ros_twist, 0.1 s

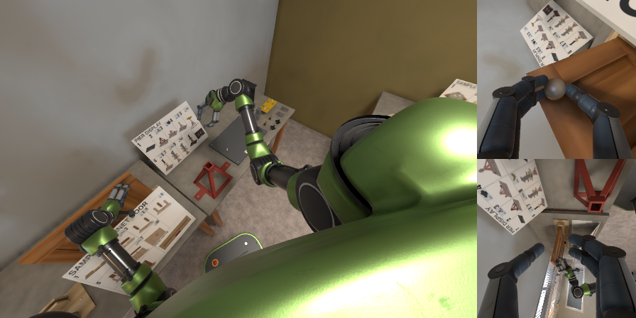R 676 -160 373, -1 63 -77, -91 -33 -27, 36, tips 0 -27 146, 12 26 146, -12 26 147. L 551 277 284, 83 -35 -43, -23 49 -84, 23, tips 0 20 145, 12 -21 147, -12 -19 146. Base. Camera 94 -33 960, 45 -25 -86, -48 -88 0

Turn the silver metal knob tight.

right_twist: {linear: {x: 0.000, y: 0.000, z: 0.000}, angular: {x: 0.00, y: 0.00, z: 0.00}}
right_gripper: {position: 0.036}
right_thumb: {thumb_x: 0.000, thumb_y: 0.000, thumb_z: 0.000}
right_index: {index_x: 0.000, index_y: 0.000, index_z: 0.000}
right_middle: {middle_x: 0.000, middle_y: 0.000, middle_z: 0.000}
left_twist: {linear: {x: -0.003, y: -0.003, z: -0.002}, angular: {x: 1.03, y: 0.47, z: -0.05}}
left_gripper: {position: 0.008}
left_thumb: {thumb_x: 0.000, thumb_y: -0.013, thumb_z: -0.003}
left_index: {index_x: 0.000, index_y: 0.011, index_z: 0.001}
left_middle: {middle_x: 0.000, middle_y: 0.000, middle_z: 0.000}
cmd_vel: {linear: {x: 0.000, y: 0.000}, angular: {z: 0.00}}
